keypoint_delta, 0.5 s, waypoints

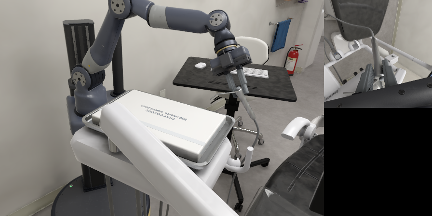R 240 329 707, 27 74 -62, 77 -55 -32, 21. Camera 1528, 1 48 88, 100 -3 0

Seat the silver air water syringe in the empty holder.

R521550487498495496474529521
